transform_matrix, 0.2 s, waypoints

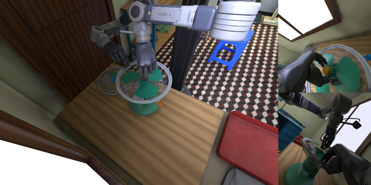R 431 -131 227, 17 63 -76, 19 74 65, 0, tips 13 41 123, 22 55 126, 4 56 125, -10 43 56, -22 41 51. L 464 -1 255, 0 0 -100, -76 -65 -1, 35, tips 15 -21 125, 24 -72 125, 7 -72 125, -10 -40 66, -22 -39 59. Base. Camera 788 240 686, -44 -38 -82, -56 82 -8
right matrix: -0.967 0.194 0.166 0.431 0.255 0.737 0.626 -0.131 -0.001 0.647 -0.762 0.227; gripper: 0.000; thumb: 0.013 0.041 0.123; index: 0.022 0.055 0.126; middle: 0.004 0.056 0.125; ring: -0.010 0.043 0.056; little: -0.022 0.041 0.051
left matrix: 0.652 -0.758 0.005 0.464 -0.758 -0.652 0.004 -0.001 0.000 -0.006 -1.000 0.255; gripper: 0.035; thumb: 0.015 -0.021 0.125; index: 0.024 -0.072 0.125; middle: 0.007 -0.072 0.125; ring: -0.010 -0.040 0.066; little: -0.022 -0.039 0.059
base: 0.000 0.000 0.000

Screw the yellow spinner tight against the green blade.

right matrix: -0.967 0.196 0.165 0.432 0.256 0.737 0.626 -0.131 0.001 0.647 -0.762 0.225; thumb: 0.017 0.062 0.114; index: 0.020 0.039 0.119; middle: 0.005 0.040 0.117; ring: -0.010 0.044 0.055; little: -0.021 0.041 0.051
left matrix: 0.650 -0.760 0.001 0.464 -0.760 -0.650 0.006 -0.001 -0.003 -0.005 -1.000 0.255; gripper: 0.025; thumb: 0.015 -0.027 0.125; index: 0.024 -0.068 0.125; middle: 0.007 -0.066 0.125; little: -0.021 -0.039 0.059
